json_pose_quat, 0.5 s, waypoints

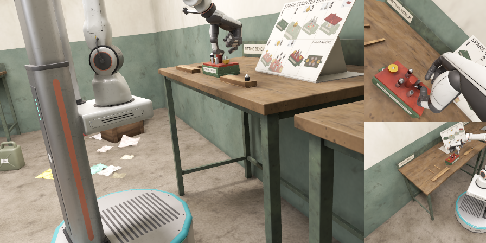R 517 -206 944, 5 0 -100, 100 -9 5, 12, tips 25 43 155, 25 90 157, 9 62 105, -14 57 94, -30 55 85. Base. Camera -375 -1227 1058, 50 82 -28, 83 -55 -11
{"arm": {"position": [0.517, -0.206, 0.944], "rotation": [0.018, 0.736, 0.676, 0.017], "gripper": 0.012, "thumb": [0.025, 0.043, 0.155], "index": [0.025, 0.090, 0.157], "middle": [0.009, 0.062, 0.105], "ring": [-0.014, 0.057, 0.094], "little": [-0.030, 0.055, 0.085]}, "base": [0.000, 0.000, 0.000]}

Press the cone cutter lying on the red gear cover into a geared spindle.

{"arm": {"position": [0.515, -0.206, 0.923], "rotation": [0.021, 0.739, 0.673, 0.021], "thumb": [0.024, 0.043, 0.155], "little": [-0.030, 0.056, 0.084]}}
